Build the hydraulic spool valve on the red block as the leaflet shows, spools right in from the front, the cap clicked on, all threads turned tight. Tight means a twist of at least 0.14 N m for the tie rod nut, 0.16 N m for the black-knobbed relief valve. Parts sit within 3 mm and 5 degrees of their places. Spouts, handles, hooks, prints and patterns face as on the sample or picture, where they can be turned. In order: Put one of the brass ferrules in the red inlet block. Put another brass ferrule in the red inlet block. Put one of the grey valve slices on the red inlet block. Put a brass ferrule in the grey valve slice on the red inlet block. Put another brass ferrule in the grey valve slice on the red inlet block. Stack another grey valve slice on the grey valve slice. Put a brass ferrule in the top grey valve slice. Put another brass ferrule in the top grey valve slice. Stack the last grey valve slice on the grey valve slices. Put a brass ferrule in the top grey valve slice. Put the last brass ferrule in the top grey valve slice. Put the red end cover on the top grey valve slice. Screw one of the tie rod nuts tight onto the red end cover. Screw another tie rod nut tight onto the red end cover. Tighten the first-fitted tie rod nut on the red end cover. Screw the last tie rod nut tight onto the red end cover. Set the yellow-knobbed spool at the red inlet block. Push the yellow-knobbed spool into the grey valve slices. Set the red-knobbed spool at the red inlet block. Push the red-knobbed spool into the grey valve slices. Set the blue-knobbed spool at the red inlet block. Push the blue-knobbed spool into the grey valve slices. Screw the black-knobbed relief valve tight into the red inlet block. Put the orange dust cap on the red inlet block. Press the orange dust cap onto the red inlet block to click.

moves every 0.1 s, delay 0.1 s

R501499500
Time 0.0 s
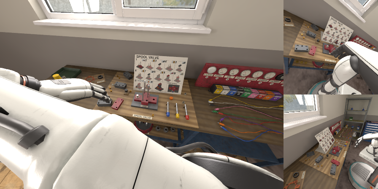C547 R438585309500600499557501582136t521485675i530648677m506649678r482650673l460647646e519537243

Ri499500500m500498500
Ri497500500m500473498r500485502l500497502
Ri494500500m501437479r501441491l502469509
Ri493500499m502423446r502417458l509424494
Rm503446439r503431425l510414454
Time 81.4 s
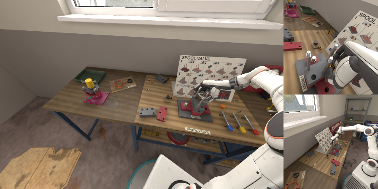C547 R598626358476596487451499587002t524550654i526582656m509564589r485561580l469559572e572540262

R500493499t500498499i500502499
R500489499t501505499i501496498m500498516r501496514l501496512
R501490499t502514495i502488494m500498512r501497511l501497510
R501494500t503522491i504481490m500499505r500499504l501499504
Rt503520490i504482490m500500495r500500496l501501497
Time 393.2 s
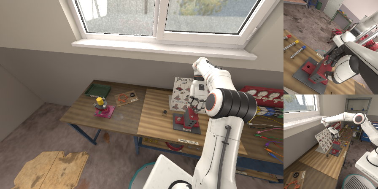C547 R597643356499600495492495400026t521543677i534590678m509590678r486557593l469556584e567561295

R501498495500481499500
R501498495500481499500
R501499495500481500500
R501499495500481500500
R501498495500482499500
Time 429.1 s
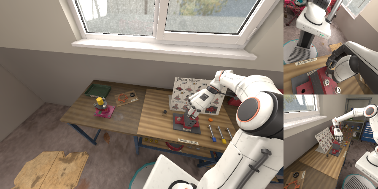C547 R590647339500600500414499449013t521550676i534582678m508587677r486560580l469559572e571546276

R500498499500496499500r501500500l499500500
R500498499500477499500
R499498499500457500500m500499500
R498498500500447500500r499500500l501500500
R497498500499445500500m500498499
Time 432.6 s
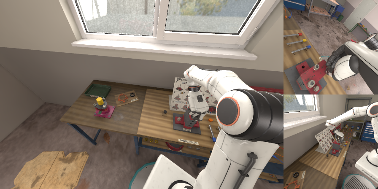C547 R589647339501600500517500401006t522554676i534579677m509583678r486559580l469559573e557543276

R503500497501556501500t501520493i498494498r500502499
R503500496501555501500
R503500496501555501500t502521493
R502500496501550501500t501515495i499495498m499492496
R502500497501530501500t501504499i500499500m500497499
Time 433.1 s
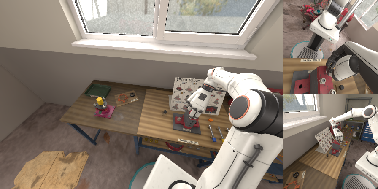C547 R590647339501600499424500435007t521554676i533580677m509584678r486561579l469559572e569548279

Rt500499500i500501500m500501500r500499500
R500500498501502500500t501498500i500502500
Rt501498500i500502500m500502500
Rt501498500i500502500m500502500r500501500
Ri500502500
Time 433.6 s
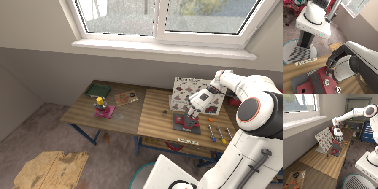C547 R590647339500600500414500449012t521551676i533583677m509587678r486560580l469559572e571546275

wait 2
R500499499500499500500m501500500
R500498499500494500500i500499500
R500498499500475500500
R499498499500455500500m500500499
R498498500500447500500
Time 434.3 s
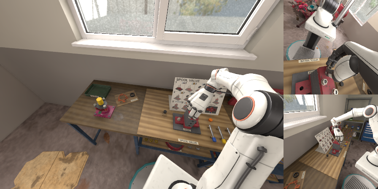C547 R590647339500600500430500429014t521550676i533583677m510588678r486561580l469559572e570547277

R497498500499445499500t500498500m499499500r500499501l500499501
R498497500499444499500i500501500m500498500r500499502l500498503
R498497500499444499500t500498500r500499502
R498497499499445499500m500499500r500498503l500500503
R498498499499445499500i500501500r500496505l500500504
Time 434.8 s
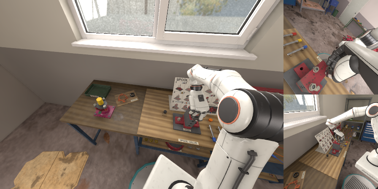C547 R590646339499600501526501403016t521548676i533584677m509586677r486559582l469557575e558544277

R498498499500445499500i500502501r500498509l501499505
R498499498500445499500l501500504
R498499497500446499500t500499500l501500502
R499499498501445499500r500500503l500500502
R499499498501447500500l500500502
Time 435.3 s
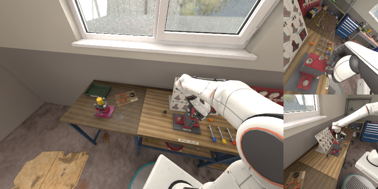C547 R589646339499600499596500472018t521547676i533586678m509586678r486557591l469557581e550534256

R498499497501450500500l500500502
R499500498501455500500l500499502
R500500498501459500500
R500500498501464500500l501499501
R500499498502478500500l501499501
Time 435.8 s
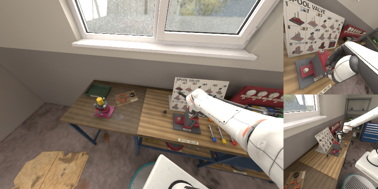C547 R588647339500600498583501556018t521547676i533586678m509586678r486557593l469556584e547531231

hold
hold
hold
Rt500502500i500497500m500500501
R500500499t500504500i500495500m500501500
Ri500495500
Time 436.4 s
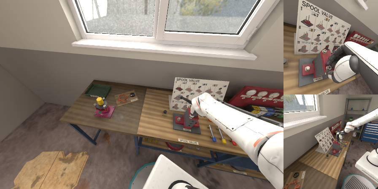C547 R588647339500600500576500565018t521547676i533585678m509587678r486557593l470555584e546531226

R500500499500503500500t500503501
R500500500500517500500t500501499i500498499m500497499
R501500500500532500500t501513495i499493497m500492497r499501498l500501498
R501500500500541500500t503526490i497486495m499485494r500500496l501501496
R501500500500547500500t504535485i496481493m499481492r500500496
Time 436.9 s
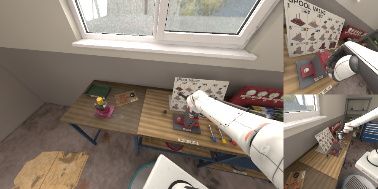C547 R588647339500600500589500545009t522553675i534580678m509585677r486557593l470555584e547531231

R502499500500551500500r500500496l501501496
R502500500499554500500t503532486m499485493r500500496l501501497
R503500500499555500500t503530487i496484493m499486493r500501496l501501497
R503500499499555501500t503526489i497486494m500488494r500501496l500501497
R503501498499555501500t502522491i497488495m500490495r500501496l500500497
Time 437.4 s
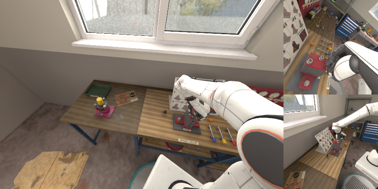C547 R589647339501600501588500453004t522555675i534578678m508582677r486557586l470557578e550535258

R503501497499555501500t502520493i498490496m500491496r499501496l500501497
R503501497500554501500t502518494i497492497m500493497r499501497l500501497
R503501497500555501500t502517494i498492497r499502498
R503501497500555501500t502516494i498493497m500494497r500502498l500501498
R503501497501555501500
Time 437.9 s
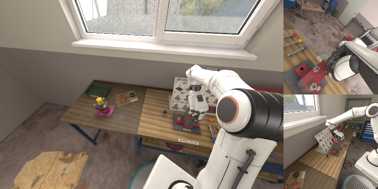C547 R590647339501600500505500400005t521553675i534578677m509582677r486558581l469559573e559545278

R502501496501555501500t502518494i498492497m500493497r500502499
R503501496501556501500t502521492i497490496m500491496
R502501497501549501500t502515495i498493497m500494497
R502501497501528501500t501503499i500498499m500498499r500499500
Rt501499500i500501500m500501500
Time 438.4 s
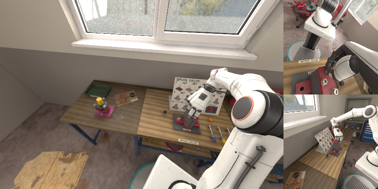C547 R590647339501600498418500443005t520554675i534578677m508583677r486561580l469560572e570547277

Rt501498500i500502500m500501500
Rt501498500i500502500m500502500
Ri500502500
hold
Ri500501500
R500498499501493500500
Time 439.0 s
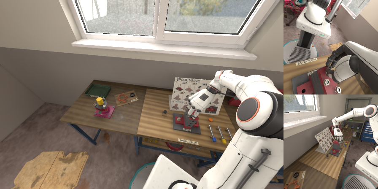C547 R590647339500600499414500449011t521551675i534581677m508586677r486560580l469560572e571547276

R500497499501472500500
R499498499500454500500
R498498500499446499500
R498498500499445499500
R497497500499444499500m500498500
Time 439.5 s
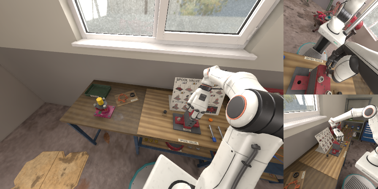C547 R590647339500600501456501410012t521551675i534581677m508587677r486560580l469560572e566547279

R498497499499445499500m500497500l499500500
R498497499499445499500m500498500
R498498499499445499500
R498498499500445499500
R498499498500445499500l501500500
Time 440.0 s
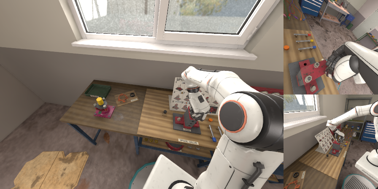C547 R589646339499600500555501417011t522550675i534581677m508584677r486560580l468560572e553540270

R498499497500445499500
R498499498500446499500
R499499498501447500500
R499500498501450500500
R499500497501455500500
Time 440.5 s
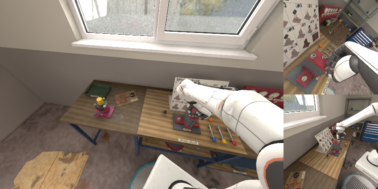C547 R589647339499600499600501504011t521550675i534581677m508584677r486560580l468560572e549532244

R499500497501460500500
R499500498502465500500t500496501i499502501m501499501r500497514l502496513
R500500498502480500500t501505499i499498499m500498499r500498513l502496512
Rt502519494i498490497m500491496r500499507l501498506
R500500500t504533487i497483494m499485493r500501496l501501497
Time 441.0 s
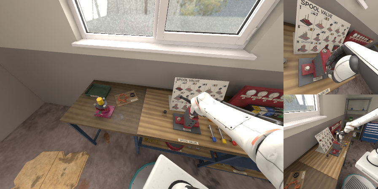C546 R588647339500600499576500565013t521549676i534583678m509584678r486557591l470556582e546531227

R500500500501505501500t504532486i497484493m499484492r500500496
R500500500501519500500t503528489i497486495m499485494r500500496l501501496
R500499501500533500500t504531487i497485494m500484493r499501496l500501497
R501499501500542500500l500501497
R502500501500548500500i496483493m500483492r500501496l500501497
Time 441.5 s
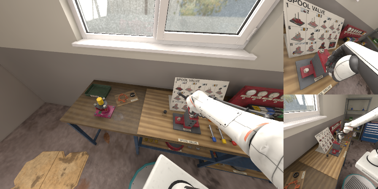C546 R588647339500600500590500544004t522556674i534579677m508582677r486558586l470557578e547531231

R502500501500552500500t503526489i496485494m499485493r500501496l500501497
R503500501500554500500t502524490i496487495m499487494l500501497
R503501500499555500500t502522492i496488496m499488495r499502498
R503501499499556500500t502521492i497489496m500489495r499502498l500501498
R503501499500556501500t502520493m500490495
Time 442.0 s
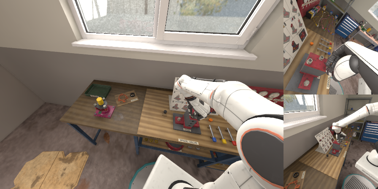C547 R589647339500600501587500452004t522555675i534579677m508581677r486559581l469559573e550535259

R503501498500556501500t501518494i498491497m500491496r500501499
R504501498500556501500t501517494m500492496
R503502497500556501500t501516494i498493497
R503502497500555500500t502515495m500493497
R503502497500555501500
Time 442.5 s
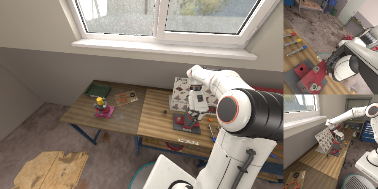C547 R590647339500600501502501400005t521554675i534578677m508581677r486561579l469560572e560545278

R503501497500556501500t503519493i498492497m500491496
R503501496501556501500t503521493i498491497m500490496
R503501496501547501500t502512496i498495498m500494497
R502501497501526501500t500502500i500499500m500499500
Rt500498500i500501500m500501500
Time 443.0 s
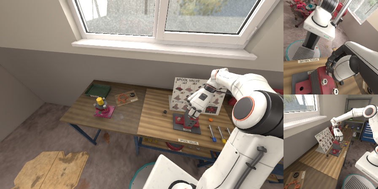C547 R590647339500600499418500443005t521554675i534579677m508582677r486561579l469560572e571547277

Rt500498500i500501500m500501500
Rt500497500i500502500m500502500
Rm500502500
Ri500501499
hold
Rm500502501
hold
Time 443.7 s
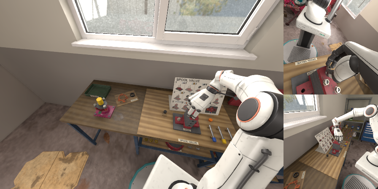C547 R590647339500600500414500449011t521550675i534582677m508584676r486561579l469560572e571546275

R501499498500491499500i499500500
R500498498500470500500
R499498499500453500500m501500500r501500500l499500500
R498498501499447499500m501499500
R497497500499445499500m501499499
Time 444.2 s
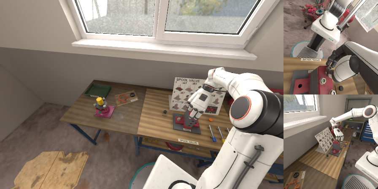C547 R590647339499600501440500420013t521550675i533582677m508587678r486561579l468560572e568548279

R498497500499445499500m500498499r499500501l501500501
R498497499499444499500
R498498499499445499500i501501500
R498498499499445499500
R498498499500445499500
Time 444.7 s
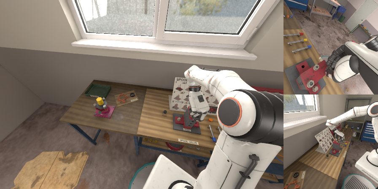C547 R590647339499600500539501408012t521550676i534582677m509585677r486561580l468560573e555542274

R498498498500446499500
R498499497500445499500
R498499498501446500500
R498499498501448500500
R499500497501451500500r500499501l501499501
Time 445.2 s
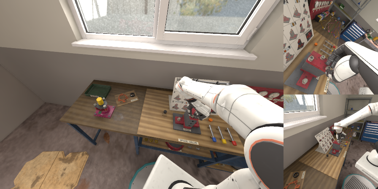C547 R589647339499600499599501487013t521550676i534583677m509585677r486561580l468560573e549533249

R499500497501456500500
R499499498502460500500
R499499498502467500500
R500499498502482500500
hold
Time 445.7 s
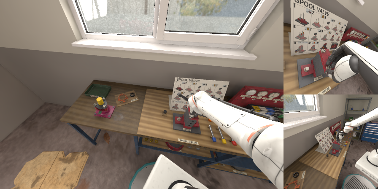C546 R588647339500600499579501562013t521550676i534583677m509585677r486560581l469559574e546531228

Rm500500501
R500499500
R500499500500500500500t500501501i499500501m500502501r500497513l501497511
R500500500t500502501i499499501
R500501500t500502501i499498501
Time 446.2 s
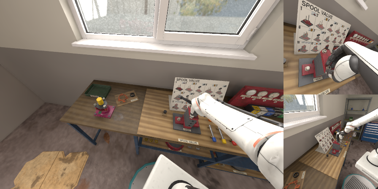C547 R588647339500600500576500565013t521550676i534584677m508586678r486557589l469556580e546531226

Rt500501500i500501500m500498499l501500502
R501500499500505501500t501510496i499496498m500493497r500501498l501500498
R501500500500520501500t502517494i499493497m500490496r500500496l501501496
R501500501500534500500r500500496
R501499501500543499500t502521492i498491497m500490496r500500496l501501496
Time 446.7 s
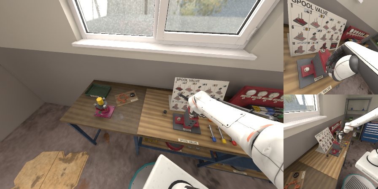C546 R588647339499600500587501549008t522554676i533581677m509584677r486557591l470556582e547531229

R501499501500548499500t503525490i498490496m499489495r500500496l501501497
R502499501500551500500t503531487i497487495m499487494r500500496l501501497
R503499501499554500500t504533485i497485494m499485493r500501496l500501497
R503499500499555500500r500501496l500500497
R503500499499555500500t503533485i497485494r500501496l500501497
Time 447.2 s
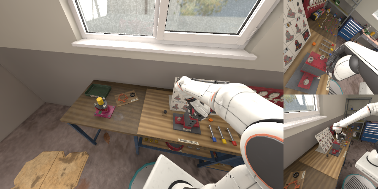C547 R589647339500600501591500459004t522555675i533580676m508582676r486557585l470558576e549534253

R504500499500556501500t503532486m500486494r499501496l500501497
R504500498500555501500t502530487i497486495m500487494
R504500497500556501500t502529488i497487495m500488494r499502498l500501498
R504501497500555501500t502527489i497488496m500489495
R503501496500555501500t502525490i498489496m500490495r500502499
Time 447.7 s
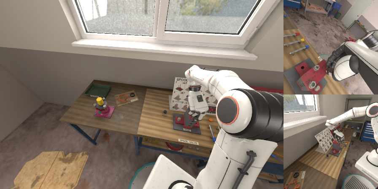C547 R589647340501600501511500401004t522555675i533580677m508581676r486559580l469559573e557544277

R503501496500555501500t502524491i498490496m501491496r500502499
R503501496500555501500t501523491i498491496
R503501496501555500500t501522492i498492497m500492497
R503501496501545500500t501512496i499495498m500495498
R502500497501523501500t501501500i500499500m500498500r500499500
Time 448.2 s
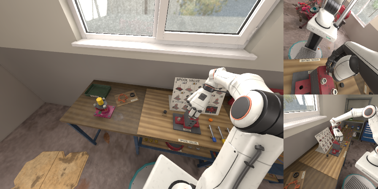C547 R590647339501600499421500439005t521555675i534580677m508583677r486561579l469559572e570548278

Rt501499500i500501500m500500499
Rt501498500i500502500m500501499
Rt501498500i500502500
Ri500502500m500501500
hold
Ri499501500m500501500
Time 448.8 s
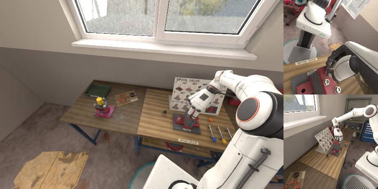C547 R590647339500600500414500449011t521552676i534583677m508585676r486560580l469559572e571547276

R500499498500489500500
R500498498500468500500
R499498499500452499500l499500500
R498497500500446499500i500499500
R498497500499445499500m500498500r500501500
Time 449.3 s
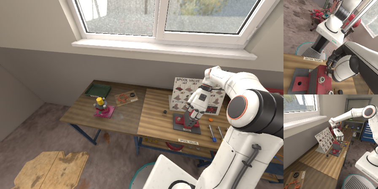C547 R590647339500600501451501413012t522551676i533583677m508586677r486560580l468559572e568548279

R498498500499445499500
R497498500499445499500m500498500
R497497499499445499500t499500499l501500500
R498497499499445499500m500498500
R499498499500445499500m500499500
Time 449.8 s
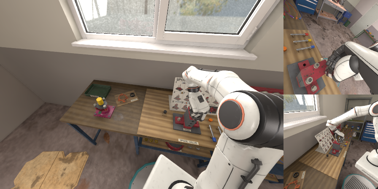C547 R589646339499600500550501414011t521551675i533582677m508584677r486561580l468559572e555542273

R498499498500445499500
R498499497500444499500
R498499498501446499500
R498500498501448500500
R499500497501451500500
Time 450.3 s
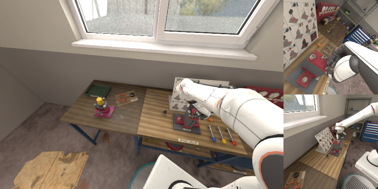C547 R589647339500600499600500499011t521551675i533582677m508583677r486561580l468559572e549533248

R499500498501457500500
R499499498501461500500
R499500498501468500500t500498501i500502501m501501501r500496514l502496513
R500500498502483500500t502513497i499495499m501494498r500497511l502496510
Rt503527490i498488495m500488494r500499505l501499505
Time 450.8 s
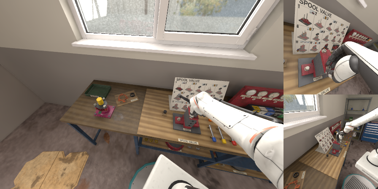C546 R588647339501600498576501565013t521550675i533584677m508584677r486558587l470556579e546531228

R500500500t504533486i497484493m499484492r500500496l501501496
R500500500501507501500i497486494r500500496
R500500501501522501500t504531487m499483493r500501496l501501497
R501500501500535500500t504529487i497487495m500483492r500501496l500501497
R501501502500544500500t504527489m500483492r499501496l500501497
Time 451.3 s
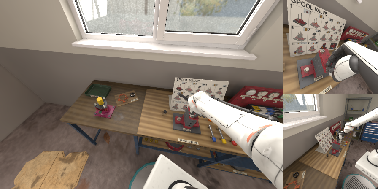C546 R589647339500600500588500548000t522564671i532577675m508581677r486558585l470557577e547531229

R501504501500549500500i498489496m500486492r499501496l500501497
R502504501500553500500
R502504501499555500500t504518491i498491496m500487493r500502498l500501498
R503504501499555501500t503516493i498492497m500488494r500502498
R503504500500556501500t503514494i498493498m500490495l500501499
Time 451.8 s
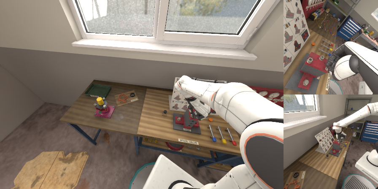C547 R589646339500600501591500457000t522564672i533576675m508580676r486560580l469559573e549534254

R503504499500556500500t503512495i498494498
R504504499500555501500t502511495i499495498m500491495
R504504499500556501500t502510496i499496498m500492496
R504504498500556501500t502509496
R504504498500556501500t502511496
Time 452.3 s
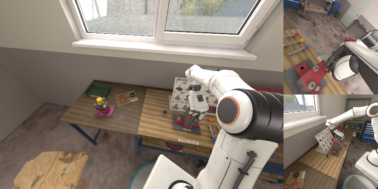C547 R590646340501600500509500400000t521563672i533576675m509580676r486561580l469560572e558544277

R504504498500555501500t503513495i498495498m499491495
R504504497500555500500t503515494i498493498m499489495
R504505497501555500500
R503504497501543501500t503512495i499494498m500490496r500500501l501499501
R503504497501522501500t502501500i500501500m501496498r500499502l500500503
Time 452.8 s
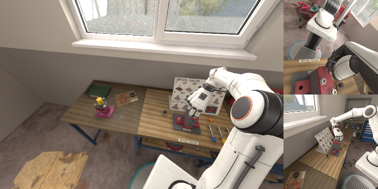C547 R590646340501600499421500439000t521564672i532576676m508581676r486561580l469560572e570547278

Rt501488504i501507502m501503501r500497509l502496507
R502504498t500483505i501509502m501506501r500497512l501498506
Rt500480505i501509502m501506501
Rt501478506i501506502m501505501r500500506l500500502
Rt501480505i500502501m500501501l500500502
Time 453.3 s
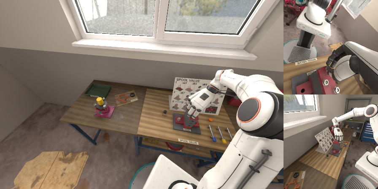C547 R591647339500600500415500448015t521550675i534586678m509586678r486557592l469557580e571546275

Rt500498501i500499500l500500502
R500499498500487500500t500502500l500500502
R499498499500466500500t500505499m500498499l500500502
R499498500500452499500
R498498501499447499500m500497499l501499502
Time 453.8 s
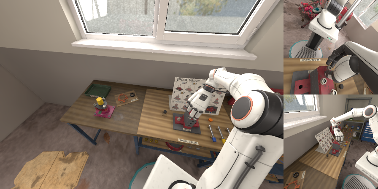C547 R590647339500600501436501423020t522545677i534586678m509587678r486557594l469557583e569547278

R498498500499446499500
R498499500499446499500m500499500
R498499499499458499500
R499499499499480499500
R500499499499495499500m500501500
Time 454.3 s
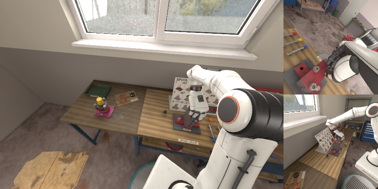C547 R590647339499600501519501402018t522546677i534586678m509585678r486557594l470556584e559544277

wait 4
R500499498
hold
hold
hold
R500501499498498499500
